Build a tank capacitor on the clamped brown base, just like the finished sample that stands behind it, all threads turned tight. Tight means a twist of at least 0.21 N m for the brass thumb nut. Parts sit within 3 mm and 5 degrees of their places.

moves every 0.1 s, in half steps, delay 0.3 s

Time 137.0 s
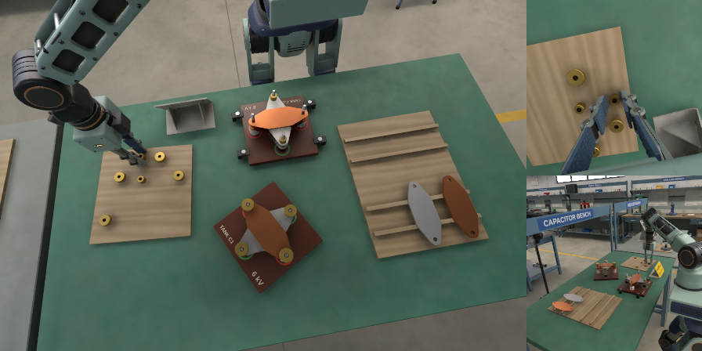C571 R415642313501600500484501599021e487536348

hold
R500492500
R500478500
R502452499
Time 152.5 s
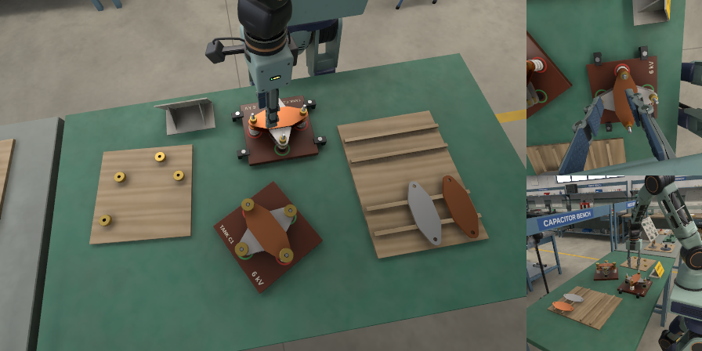C571 R506614324501600500462501592059e546490382

R591502448499464498500
R593500447499464498500e533522484
R593500447499464498500e534524482
R593502447499462498500e530524480
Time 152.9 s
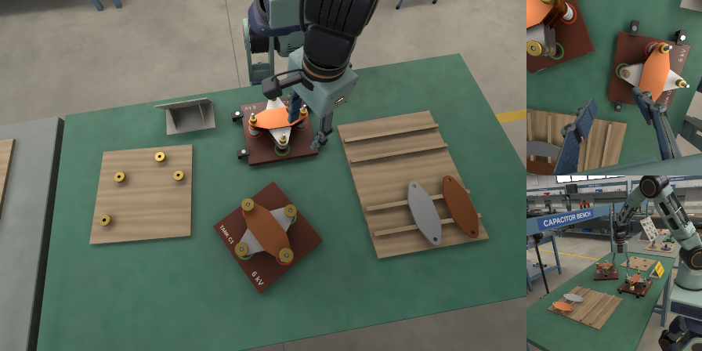C571 R527614312500600500438500578070e552494379

R591502448499462498500e529528478
R593500447499464498500
R593500447499464498500
R591500448499462498500
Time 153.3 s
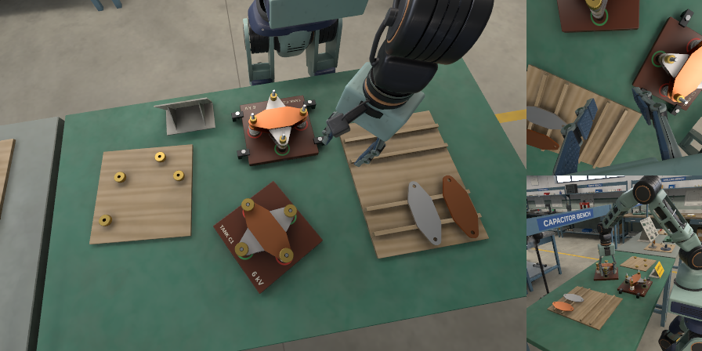C571 R547614301500600500418500558070e560500374

R593502447499462498500
R593504447499464498500
R591512448499464498500
R586522452499464498500
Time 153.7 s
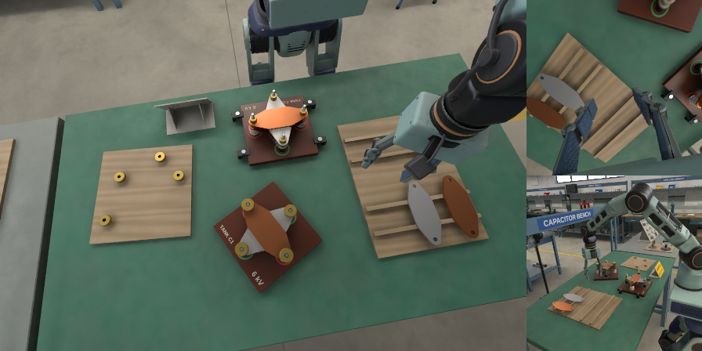C571 R568614290500600500405500532070e566508368

R576544457499464498500
R562566463499464498500
R539576475497470500500
R517572489497480500500
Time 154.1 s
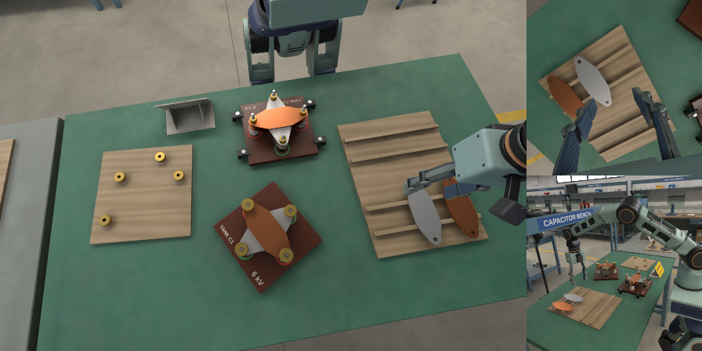C571 R588617279500600500400500505070e571523359

R505550496498490497500
R499532498
R498514501
hold
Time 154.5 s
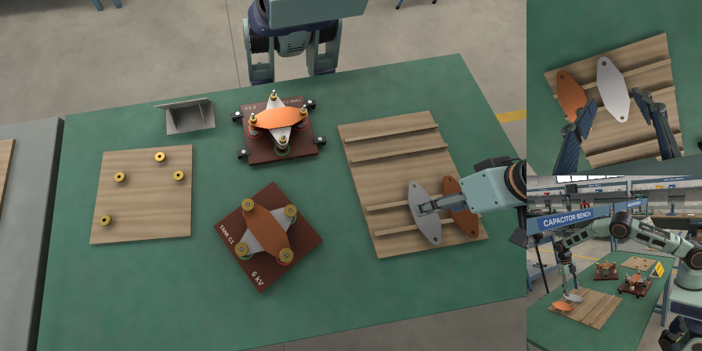C571 R595631275499600500401499486070e573532354

hold
hold
R500512500
R498520501500498500500
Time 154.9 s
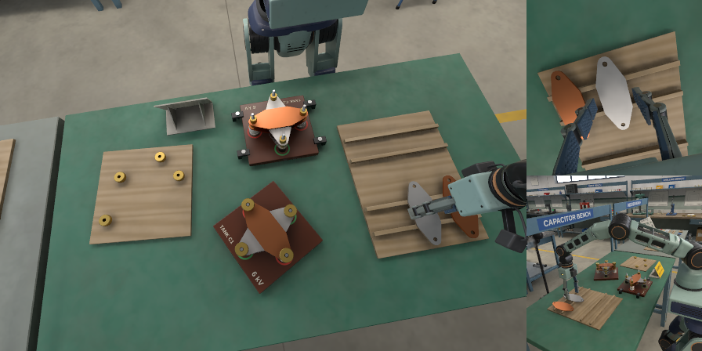C571 R595635274501600500401501485070e572533353

R498524501
R500518500
R500512500
hold
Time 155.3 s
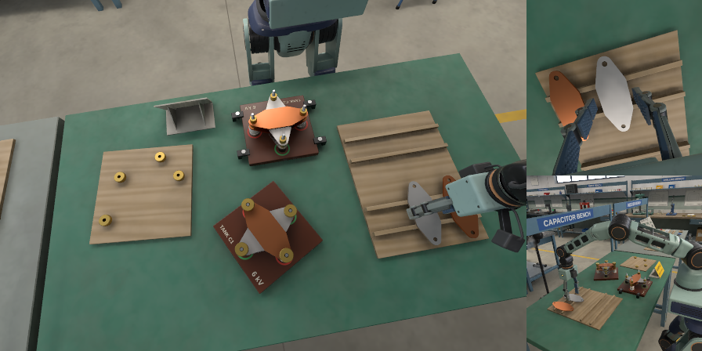C571 R595638275501600500401501484070e573535353

hold
hold
R500498500500500500460
R500500500500500500460
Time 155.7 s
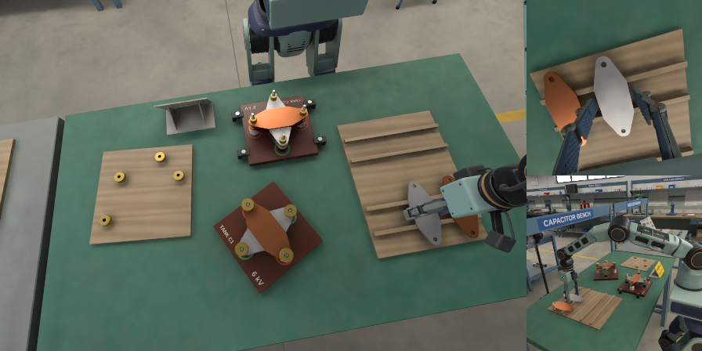C571 R595640275501600499401501484070e573535353

R500500500500500500460
R500500500500500500460
R500500500500500500490
R500500500500500500490
R500492500500500500490
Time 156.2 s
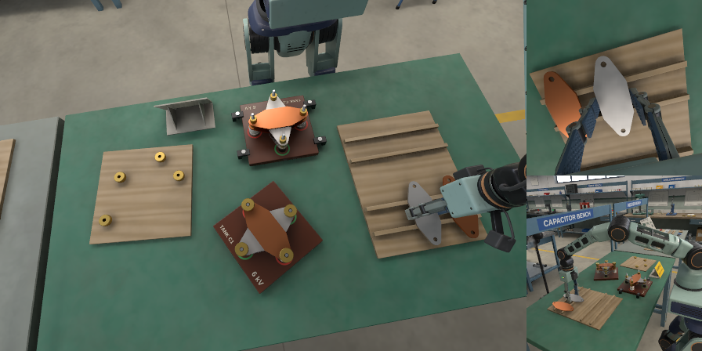C571 R595640275501600499401501484058e573535353

R500476500e506492508
R498450501e504478512
R494422505
R478410517
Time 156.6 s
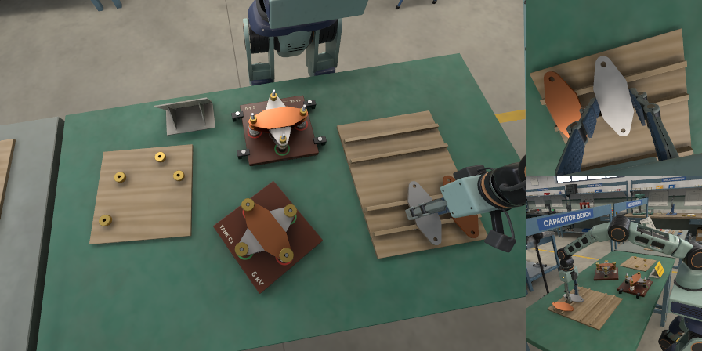C571 R595639275501600500401501484057e573535353

R454414532
R434434545501500502500
R419458555
R411480561
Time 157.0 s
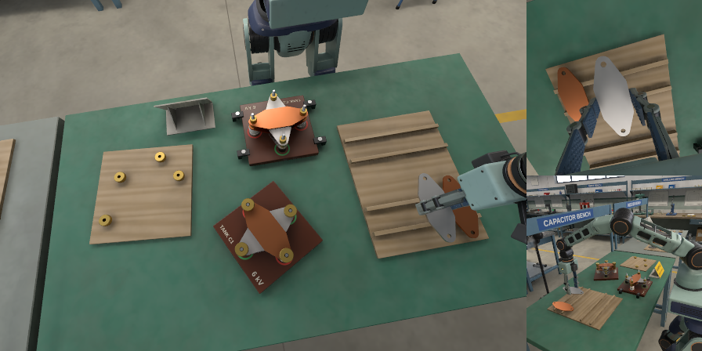C571 R593625276501600499401501484057e572526357

R409494562
R410498564
R409500565
R407500563
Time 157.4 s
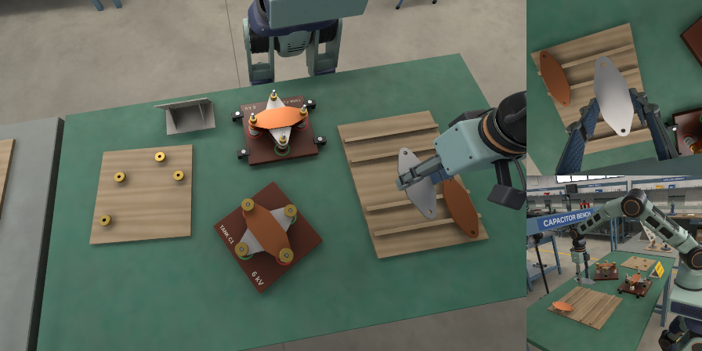C571 R576615288501600498401501484057e564508368

R407498563
R407498563
R409500565
R409500565e463474531
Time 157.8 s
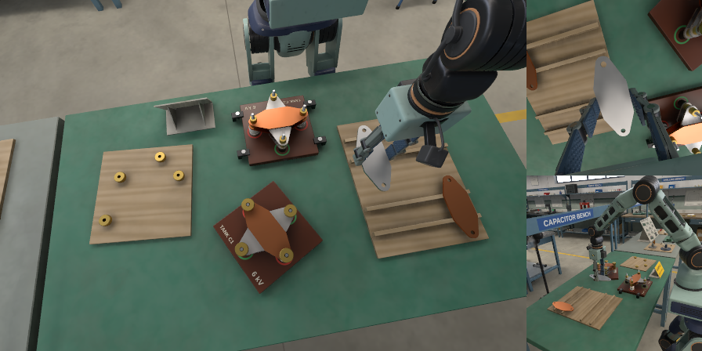C571 R553615303501600499401500484057e552494378

R410498564e465478530
R410498564503500500500
R409500562
R415504557
